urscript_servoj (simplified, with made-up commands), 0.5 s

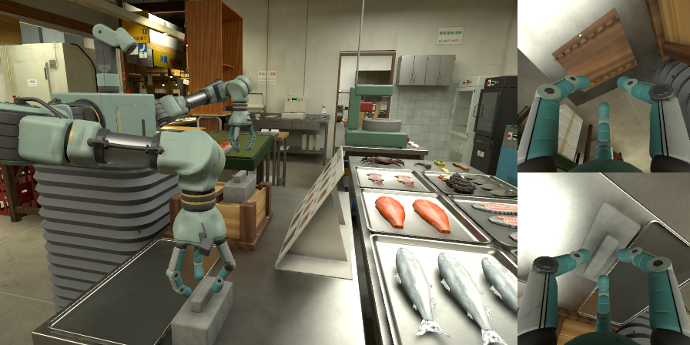R joints 96 59 -104 84 -116 99 -6, 522 -427 90, 0 0 -100, -100 -1 0, 45, tips 0 -30 147, 26 15 147, -26 15 146. L joints 125 64 -111 125 -108 110 -68, 373 312 221, 0 0 -100, -1 -100 0, 45, tips 0 30 147, 26 -15 147, -26 -15 146. Torso joints 326. Base. Camera 743 -902 427, -23 94 -24, 97 24 1
right: servoj([1.6770, 1.0218, -1.8081, 1.4622, -2.0293, 1.7207, -0.1047])
right: rq_move(175)
right: set_thumb([0.000, -0.030, 0.147])
right: set_index([0.026, 0.015, 0.147])
right: set_middle([-0.026, 0.015, 0.146])
left: servoj([2.1762, 1.1203, -1.9299, 2.1837, -1.8855, 1.9283, -1.1821])
left: rq_move(175)
left: set_thumb([0.000, 0.030, 0.147])
left: set_index([0.026, -0.015, 0.147])
left: set_middle([-0.026, -0.015, 0.146])
set_torso([0.326])
set_base([0.000, 0.000, 0.0000])

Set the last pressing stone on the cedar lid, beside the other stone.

right: servoj([1.6375, 1.0176, -1.8015, 1.4525, -2.0282, 1.6810, -0.0888])
right: rq_move(228)
right: set_thumb([0.000, -0.013, 0.147])
right: set_index([0.012, 0.007, 0.147])
right: set_middle([-0.013, 0.007, 0.147])
left: set_index([0.027, -0.015, 0.147])
left: set_middle([-0.027, -0.015, 0.146])
set_base([0.000, 0.000, 0.0002])
